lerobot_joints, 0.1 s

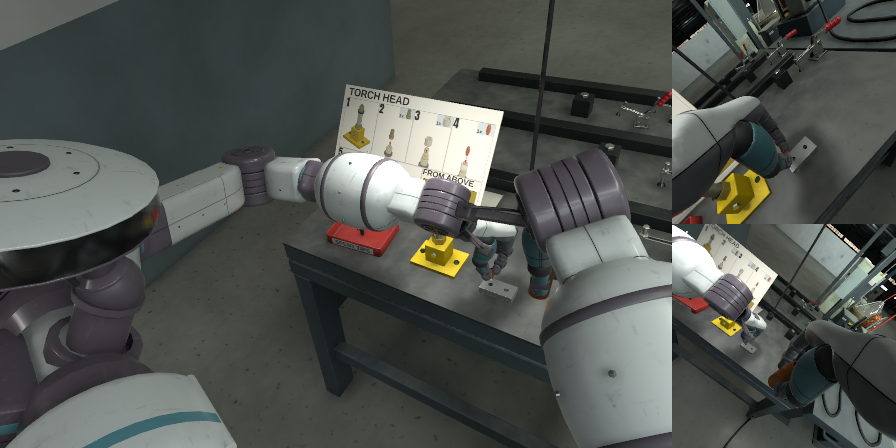R joints 118 65 -60 124 -100 79 -148, 664 -224 300, 0 0 -100, 90 44 0, 19, tips 22 38 153, 30 81 155, 6 75 155. L joints 108 28 -78 103 39 -85 72, 803 -25 60, 0 0 -100, -100 -1 0, 0, tips 22 -47 152, 25 -71 154, 8 -55 80. Torso joints 270. Camera 199 -498 849, 38 67 -64, 80 -59 -14
{"right_j1.pos": 118.0, "right_j2.pos": 64.8, "right_j3.pos": -59.6, "right_j4.pos": 124.1, "right_j5.pos": -100.2, "right_j6.pos": 79.5, "right_j7.pos": -147.9, "right_grip.pos": 16, "right_thumb_x.pos": 21.9, "right_thumb_y.pos": 38.4, "right_thumb_z.pos": 152.6, "right_index_x.pos": 29.9, "right_index_y.pos": 81.2, "right_index_z.pos": 154.7, "right_middle_x.pos": 6.1, "right_middle_y.pos": 75.0, "right_middle_z.pos": 154.7, "left_j1.pos": 107.8, "left_j2.pos": 27.8, "left_j3.pos": -77.9, "left_j4.pos": 102.6, "left_j5.pos": 39.4, "left_j6.pos": -84.9, "left_j7.pos": 72.2, "left_grip.pos": 0, "left_thumb_x.pos": 21.7, "left_thumb_y.pos": -46.6, "left_thumb_z.pos": 152.2, "left_index_x.pos": 25.2, "left_index_y.pos": -70.8, "left_index_z.pos": 154.2, "left_middle_x.pos": 8.4, "left_middle_y.pos": -55.0, "left_middle_z.pos": 79.8, "t1.pos": 270.4}

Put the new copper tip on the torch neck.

{"right_j1.pos": 118.1, "right_j2.pos": 64.8, "right_j3.pos": -59.5, "right_j4.pos": 124.1, "right_j5.pos": -100.2, "right_j6.pos": 79.6, "right_j7.pos": -147.9, "right_grip.pos": 3, "right_thumb_x.pos": 23.1, "right_thumb_y.pos": 49.4, "right_thumb_z.pos": 149.6, "right_index_x.pos": 29.2, "right_index_y.pos": 70.5, "right_index_z.pos": 152.0, "right_middle_x.pos": 6.3, "right_middle_y.pos": 73.9, "right_middle_z.pos": 154.3, "left_j1.pos": 111.0, "left_j2.pos": 28.5, "left_j3.pos": -76.4, "left_j4.pos": 104.0, "left_j5.pos": 43.0, "left_j6.pos": -87.4, "left_j7.pos": 71.3, "left_grip.pos": 0, "left_thumb_x.pos": 23.8, "left_thumb_y.pos": -61.9, "left_thumb_z.pos": 146.9, "left_index_x.pos": 27.4, "left_index_y.pos": -54.8, "left_index_z.pos": 148.1, "left_middle_x.pos": 8.4, "left_middle_y.pos": -55.3, "left_middle_z.pos": 79.0, "t1.pos": 270.1}
